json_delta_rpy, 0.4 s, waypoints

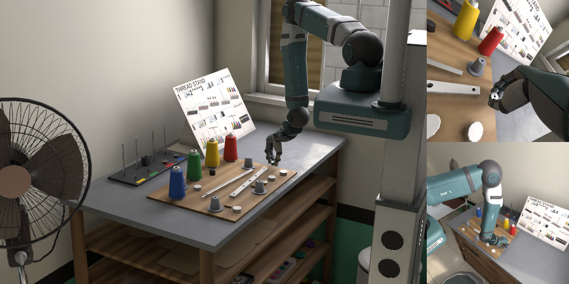R 406 -232 39, 3 -2 -100, 81 -59 3, 13, tips 15 32 124, 24 59 125, 6 60 124. Base. Camera -328 1674 846, 43 -84 -34, -89 -46 0

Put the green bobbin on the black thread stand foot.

{"arm": {"position": {"x": 35.5, "y": 18.4, "z": 80.0}, "rotation": {"roll": 0.0, "pitch": -0.1, "yaw": 5.2}, "grip": 0.00, "thumb": {"thumb_x": 0.6, "thumb_y": 10.8, "thumb_z": -3.0}, "index": {"index_x": -1.1, "index_y": -5.8, "index_z": -1.9}, "middle": {"middle_x": -0.1, "middle_y": -3.5, "middle_z": -1.6}}, "base": {"forward": -0.2, "left": 0.0, "turn_left": 0.0}}
